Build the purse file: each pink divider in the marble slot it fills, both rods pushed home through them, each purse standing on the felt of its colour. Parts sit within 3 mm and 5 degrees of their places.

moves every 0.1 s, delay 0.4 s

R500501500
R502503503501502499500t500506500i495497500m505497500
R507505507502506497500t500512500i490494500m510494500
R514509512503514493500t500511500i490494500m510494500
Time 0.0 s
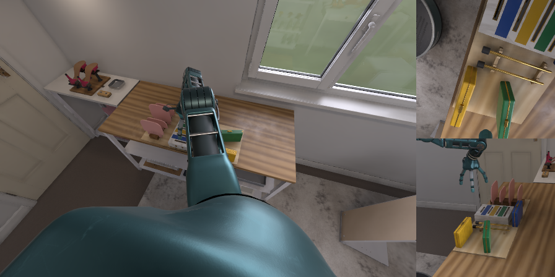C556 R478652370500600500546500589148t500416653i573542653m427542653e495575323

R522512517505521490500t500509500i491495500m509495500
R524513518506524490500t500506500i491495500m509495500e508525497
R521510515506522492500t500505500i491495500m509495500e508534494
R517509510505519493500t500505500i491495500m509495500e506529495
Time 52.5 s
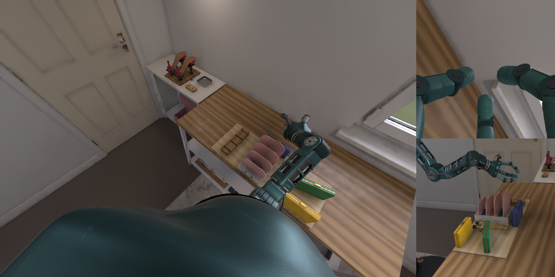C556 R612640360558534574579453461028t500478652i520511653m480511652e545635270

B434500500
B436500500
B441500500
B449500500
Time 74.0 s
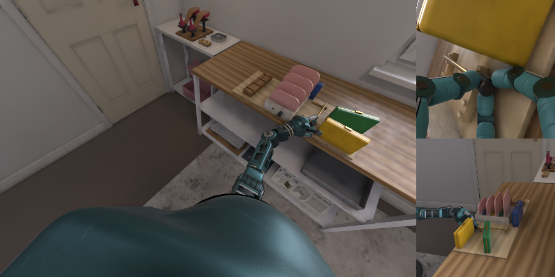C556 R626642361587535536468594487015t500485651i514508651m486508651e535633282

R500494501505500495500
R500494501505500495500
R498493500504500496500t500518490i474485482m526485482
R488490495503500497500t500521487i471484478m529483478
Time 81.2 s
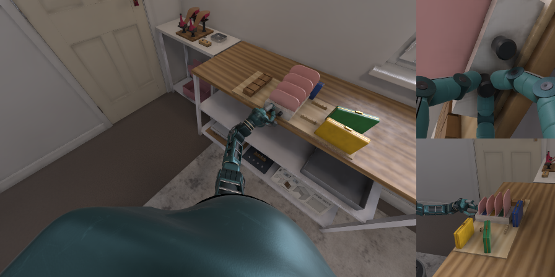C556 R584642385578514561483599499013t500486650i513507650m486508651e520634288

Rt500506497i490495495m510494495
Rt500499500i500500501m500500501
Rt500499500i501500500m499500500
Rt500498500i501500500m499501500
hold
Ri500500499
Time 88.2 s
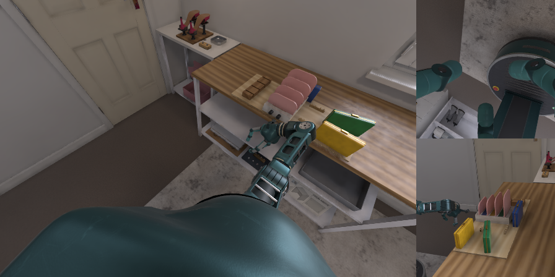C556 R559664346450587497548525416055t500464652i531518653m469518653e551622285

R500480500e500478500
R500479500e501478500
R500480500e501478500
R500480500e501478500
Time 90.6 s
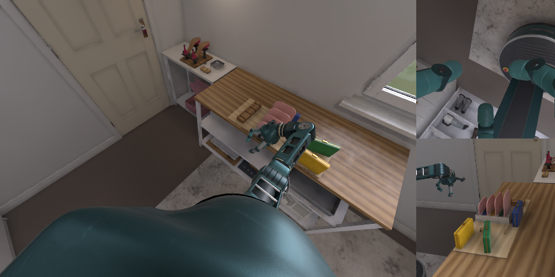C556 R559665346450587497548525416055t500464652i531518653m469518653e551623285

B501500494
B502500482
R501501500 B504500466
R502501500 B505500451
R503501499 B506500440
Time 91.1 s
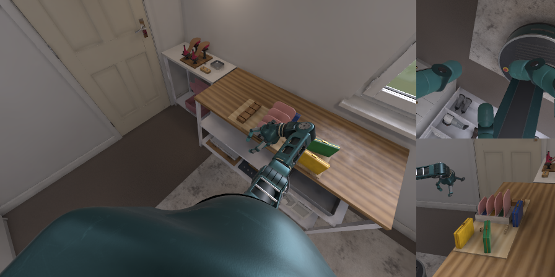C556 R559665346450587497548525416055t500464652i531518653m469518653e551623285

B507500431
B508499427
B508499425
B508499427
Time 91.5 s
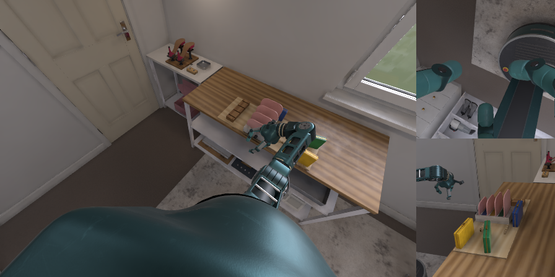C556 R559665346450587497548525416055t500464652i531518653m469518653e549623286

B507500433
B506500441
B505500452
B504500466
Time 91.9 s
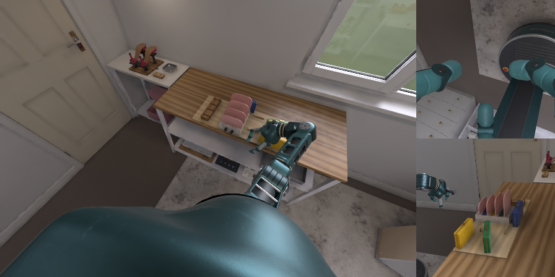C556 R559665345450587497548525416055t500464652i531518653m469518653e551623285

R499501501 B502500482
R498501501 B503500495
B510500500
R499501501 B521500501
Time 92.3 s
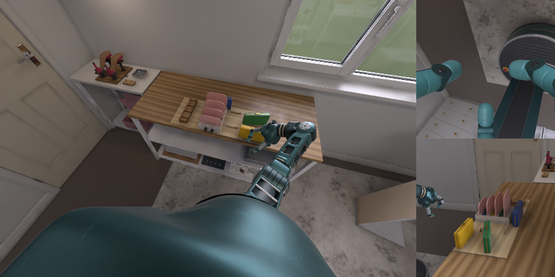C556 R559665345450587497548525416055t500464652i531518653m469518653e551623285

B532500500
B542500499
B551500499
B558500498
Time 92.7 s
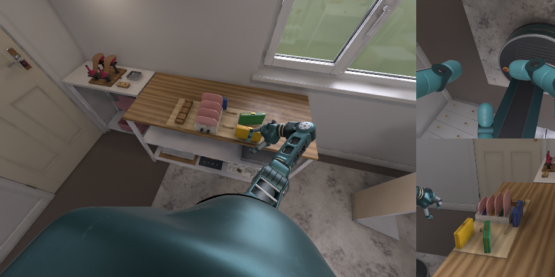C556 R559664346450587497548525416055t500464652i531518653m469518653e552623286

B564500498
B568500498
B569500498
B569500498
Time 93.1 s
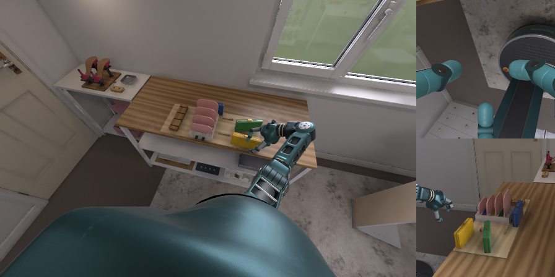C556 R559665346450587497548525416055t500464652i531518653m469518653e551623285

B567500498
B563500499
B557500499
B549500499
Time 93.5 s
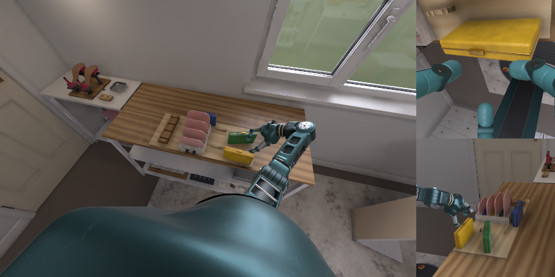C556 R559665345450587497548525416055t500464652i531518653m469518653e551623284

B541500499
B531500499
B520500499
hold
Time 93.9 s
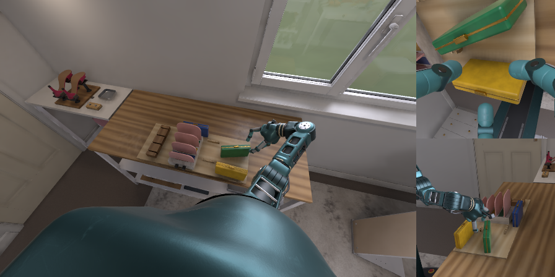C556 R559665345450587497548525416055t500464652i531518653m469518653e550623284

hold
hold
hold
hold
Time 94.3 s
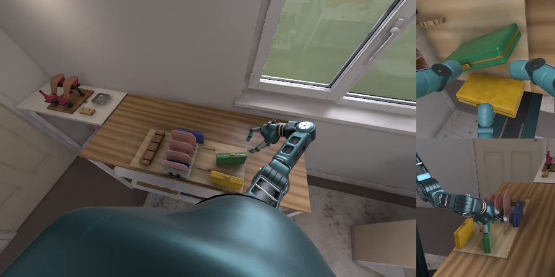C557 R558665345450587496548525416055t500464652i531518653m469518653e550623284

hold
R501509500501500500500
R501515498503500500500
R502524496506500501500
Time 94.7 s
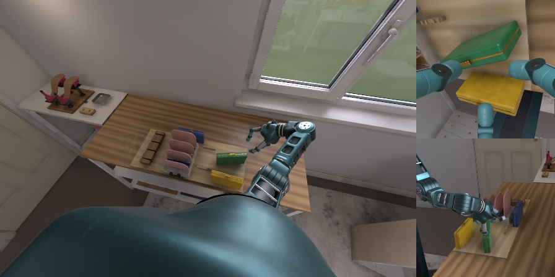C556 R559665346450587497548525416055t500464652i531518653m469518653e551623285

R503529496508501501500
R503526497506501500500
R503517499503500500500
R501508500502500500500
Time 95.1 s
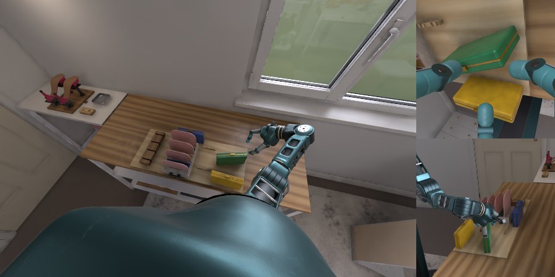C556 R559670345450586501548529417055t500464652i531518653m469518653e551624283

hold
R500502500
hold
hold
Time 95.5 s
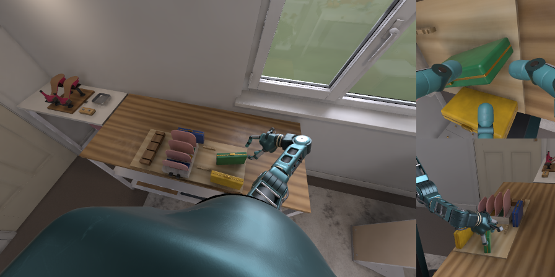C556 R560678344449586506547534419055t500464652i531518653m469518653e551626281

R498505500
R495509500
R492515499499500500500
R490518499
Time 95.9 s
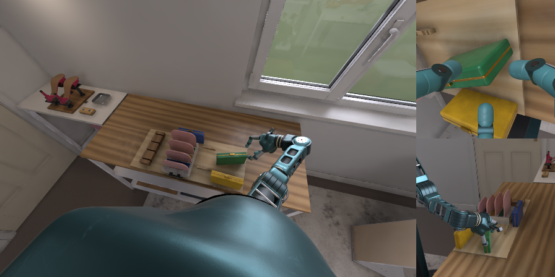C556 R560678344449586507547534419055t500464652i531518653m469518653e551626281

R490519500
R492517501500501500500t500502500i497499500m503498500
R494513501t500508500i493496500m508496500
R495509501t500512500i489494500m511494500
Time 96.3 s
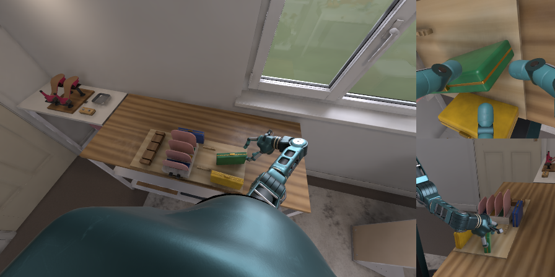C556 R557683344449586506547533419055t500464652i531518653m469518653e549628280

Rt500512500i489494500m511494500
Rt500501500i498499499m502499499
Rt500504497i493496496m509495495
Rt500512493i486492491m518490489
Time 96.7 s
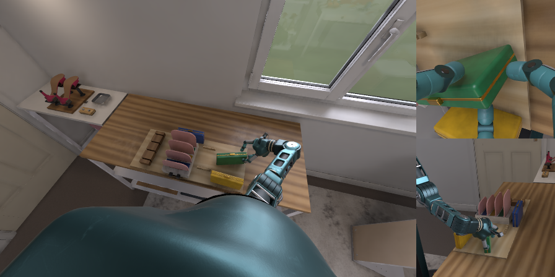C556 R554688344449586506547533418041t500471652i525515653m475514653e547629280

Rt500518491i481489488m522487487
Rt500511495i492496496m514492493
R500501500t500510496i493496497m512493494
hold
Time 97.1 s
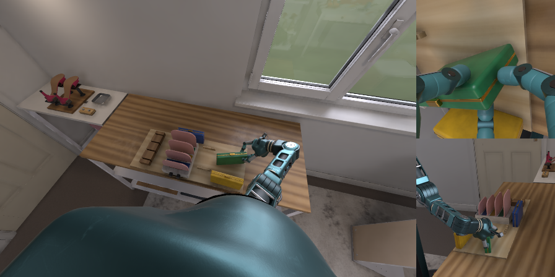C556 R554688344449586506547533418029t500474651i516509649m479512651e547629280

Ri494496497m512492494
hold
R501500500
R501495500
R500489500
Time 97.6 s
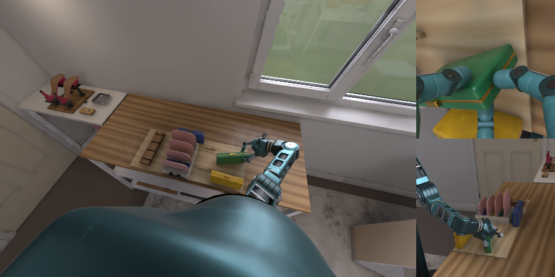C556 R554688344450586506547533418027t500475651i515509649m480512651e547629280

R499487500
R497487500m512492494
R489488502500503500500t500512495i493495497m514490493
R478489502499507501500t500514494i491493495m516489491
R464488503499512501500t500516493i489492494m519487489
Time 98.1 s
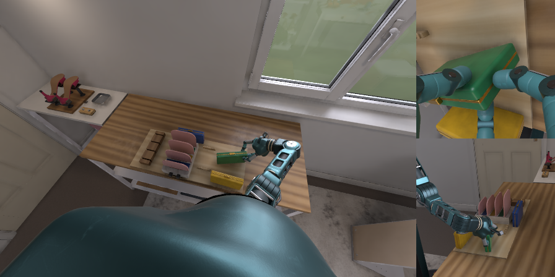C556 R554685344450586506547533418027t500475651i515509648m480512651e546630279

R456486504499515501500i489492494m519487489
R456486503499514501500t500515493i490492494m518487489
R464488502499512502500i490493495m518487490
R476492501500508502500i491493495m518487490
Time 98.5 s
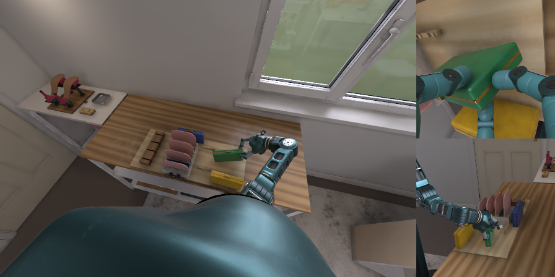C556 R547680345450586509541532415026t500476651i514508648m480512651e541634276

R486495501500505501500i491493495m518486489
Ri491493495m518486489
R498500500i491493495m518486489
Ri491493495m518486489
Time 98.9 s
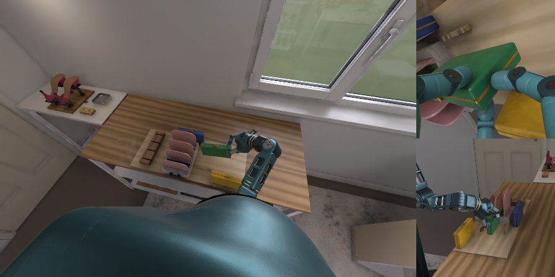C556 R531675346452586517524531408025t500476651i513508648m480511651e527643267

Ri492493495m517486489
R500500500500500502500i492493495m517485489
R499501500500500503500i492493495m517485489
R498502500501499505500i492493495m517485489
R496503501501499507500i492493495m517485489
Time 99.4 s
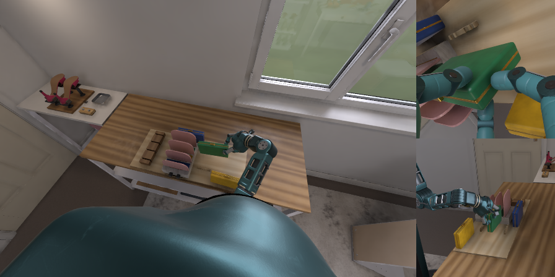C556 R528674347453586518521531407025t500476651i513508648m480511651e524645265

R493503502501500508500i492493495m517485489
R489502503501500506500i492493495m517484489
R485502503501500504500i492493495m517484489
R477501505i492493495m517484489
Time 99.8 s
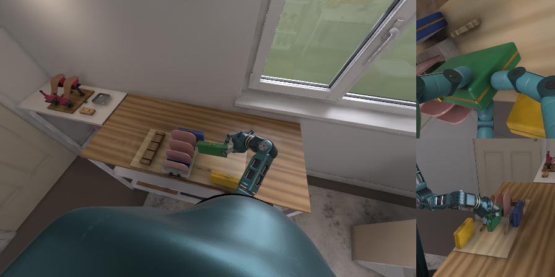C556 R527674347447583518520533408025t500476651i513508648m480511651e525644266

R470501507i492493495m517484489
R465501508t500516493i492493496m517484489
R464502508i493493496m517484489
R464501508i493493496m517484489
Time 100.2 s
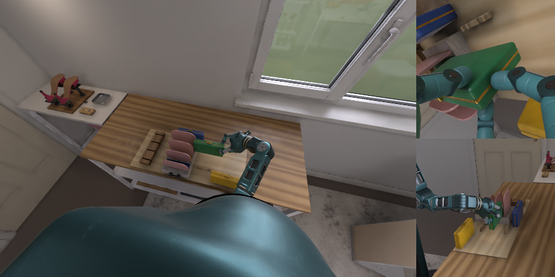C556 R520675348443580519518535408025t500476651i513508648m480511651e523645265

R466501508i493493496m517484489
R470501507t500516492i493493496m516483489
R476501506i493493496m516483489
R482502504i493493496m516483489
